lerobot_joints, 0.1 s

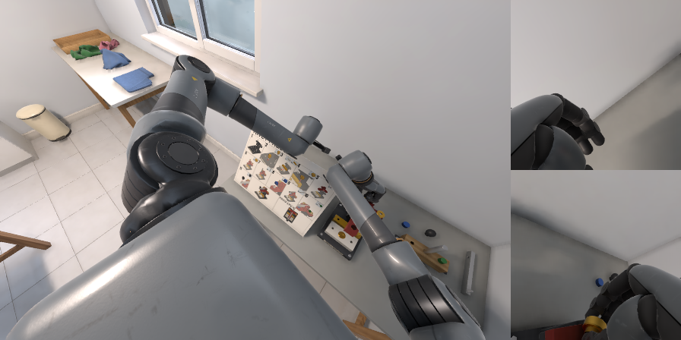R joints 52 -1 -63 55 11 -98 91, 598 12 926, -16 -22 -96, 82 -57 0, 10, tips 17 36 122, 25 62 124, 6 62 124, -13 40 60. L joints 58 75 -89 111 31 -64 91, 576 321 975, -7 18 -98, -94 -34 1, 35, tips 16 -21 124, 26 -72 125, 6 -73 125, -13 -40 67. Torso joints 791. Base. Head 50 55. Camera 96 56 1535, 37 44 -82, 77 -64 0
{"right_j1.pos": 51.8, "right_j2.pos": -0.6, "right_j3.pos": -62.9, "right_j4.pos": 54.8, "right_j5.pos": 10.8, "right_j6.pos": -98.0, "right_j7.pos": 90.6, "right_grip.pos": 10, "right_thumb_x.pos": 16.8, "right_thumb_y.pos": 36.2, "right_thumb_z.pos": 122.1, "right_index_x.pos": 24.9, "right_index_y.pos": 62.3, "right_index_z.pos": 124.1, "right_middle_x.pos": 5.6, "right_middle_y.pos": 62.1, "right_middle_z.pos": 124.0, "right_ring_x.pos": -13.3, "right_ring_y.pos": 40.3, "right_ring_z.pos": 59.7, "left_j1.pos": 58.3, "left_j2.pos": 74.9, "left_j3.pos": -89.3, "left_j4.pos": 110.9, "left_j5.pos": 31.4, "left_j6.pos": -63.6, "left_j7.pos": 90.9, "left_grip.pos": 36, "left_thumb_x.pos": 16.5, "left_thumb_y.pos": -21.5, "left_thumb_z.pos": 123.6, "left_index_x.pos": 25.8, "left_index_y.pos": -72.4, "left_index_z.pos": 124.6, "left_middle_x.pos": 5.6, "left_middle_y.pos": -72.6, "left_middle_z.pos": 124.7, "left_ring_x.pos": -13.1, "left_ring_y.pos": -40.3, "left_ring_z.pos": 66.9, "t1.pos": 790.8, "forward.pos": 0.0, "left.pos": 0.0, "turn_left.pos": 0.0, "pan.pos": 50.3, "tilt.pos": 55.0}

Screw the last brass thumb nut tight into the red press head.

{"right_j1.pos": 51.8, "right_j2.pos": -0.4, "right_j3.pos": -62.6, "right_j4.pos": 55.7, "right_j5.pos": 10.7, "right_j6.pos": -98.7, "right_j7.pos": 90.4, "right_grip.pos": 0, "right_thumb_x.pos": 21.1, "right_thumb_y.pos": 66.0, "right_thumb_z.pos": 107.7, "right_index_x.pos": 24.0, "right_index_y.pos": 44.8, "right_index_z.pos": 117.4, "right_middle_x.pos": 5.6, "right_middle_y.pos": 45.4, "right_middle_z.pos": 116.1, "right_ring_x.pos": -13.2, "right_ring_y.pos": 40.8, "right_ring_z.pos": 58.0, "left_j1.pos": 58.3, "left_j2.pos": 74.9, "left_j3.pos": -89.3, "left_j4.pos": 110.9, "left_j5.pos": 31.4, "left_j6.pos": -63.6, "left_j7.pos": 90.9, "left_grip.pos": 36, "left_thumb_x.pos": 16.6, "left_thumb_y.pos": -21.6, "left_thumb_z.pos": 123.7, "left_index_x.pos": 26.2, "left_index_y.pos": -72.3, "left_index_z.pos": 124.6, "left_middle_x.pos": 5.6, "left_middle_y.pos": -72.9, "left_middle_z.pos": 125.0, "left_ring_x.pos": -13.1, "left_ring_y.pos": -40.3, "left_ring_z.pos": 67.0, "t1.pos": 790.8, "forward.pos": 0.0, "left.pos": 0.0, "turn_left.pos": 0.0, "pan.pos": 50.2, "tilt.pos": 55.0}
